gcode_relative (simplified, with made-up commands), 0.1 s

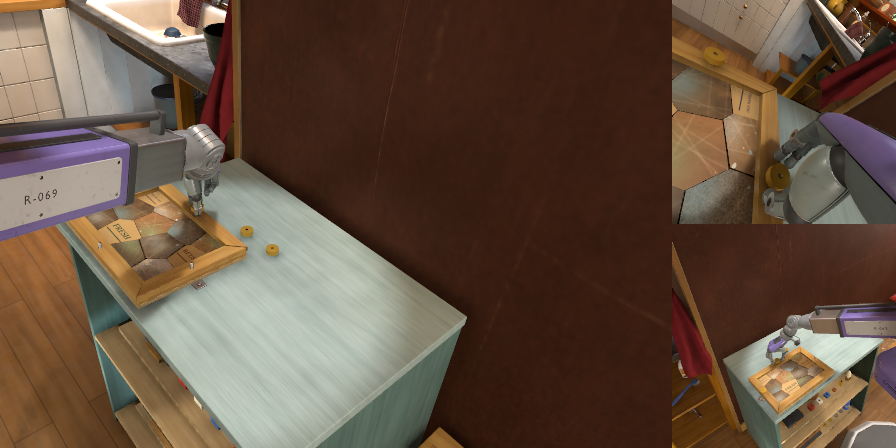R 519 437 50, 1 -1 -100, 22 97 -1, 33, tips 15 23 122, 24 72 123, 6 71 123, -8 31 78, -18 32 70. Base. Camera 252 -518 719, 46 67 -58, 86 -50 10

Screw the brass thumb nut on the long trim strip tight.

G91 G1 X0.0 Y0.0 Z0.0 A0.0 B0.0 C12.8 S33.2
